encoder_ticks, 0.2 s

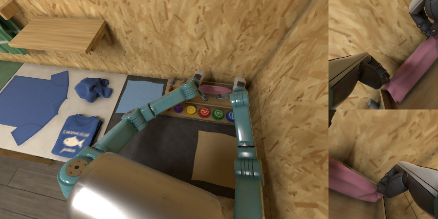R joints 68 6 -33 60 3 -53 32, 785 -131 89, 41 0 -91, 91 0 41, 0, tips 14 37 124, 21 46 124, 3 44 124. L joints 71 5 -50 66 2 -61 50, 753 57 91, 41 0 -91, -91 -1 -41, 0, tips 15 -36 123, 21 -45 124, 7 -44 124. Torso joints 215. Base. Camera 186 -28 781, 41 25 -88, 42 -90 -6
2826,2113,1668,2733,2081,1448,2413,0,14,37,124,21,46,124,3,44,124,2861,2104,1475,2797,2067,1352,2615,0,15,-36,123,21,-45,124,7,-44,124,215,0,0,2048

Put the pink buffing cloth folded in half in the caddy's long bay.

2799,2124,1668,2777,2080,1402,2420,0,18,64,112,18,30,116,5,38,120,2844,2115,1467,2831,2089,1328,2608,0,18,-59,114,19,-29,115,5,-39,120,215,0,0,2048
